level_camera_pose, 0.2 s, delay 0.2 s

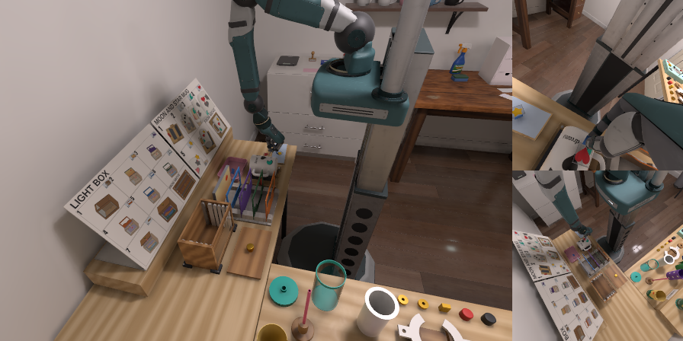R 35 694 939, -20 96 21, 89 27 -37, 0, tips 15 41 124, 17 51 125, 7 44 63. Base. Camera 849, -3 65 76, 100 5 0
R509674485480596521589527463000t500500500i500500500m500500500 B500500500

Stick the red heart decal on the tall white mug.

R505679487484595525586526456001t502512496i502488495
